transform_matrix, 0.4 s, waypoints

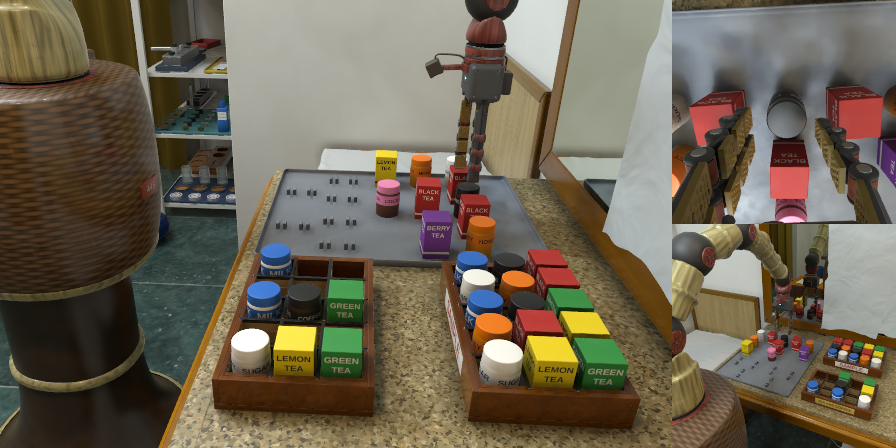R 757 107 105, 0 0 -100, 9 -100 0, 55. Base. Camera 658 -889 459, -12 89 -44, 99 15 2
matrix: 0.995 0.095 0.000 0.757 0.095 -0.995 0.005 0.107 0.000 -0.005 -1.000 0.105; gripper: 0.055
base: 0.000 0.000 0.000

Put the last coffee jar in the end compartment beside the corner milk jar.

matrix: 0.995 0.095 0.006 0.758 0.095 -0.995 0.005 0.104 0.006 -0.004 -1.000 0.070; gripper: 0.036
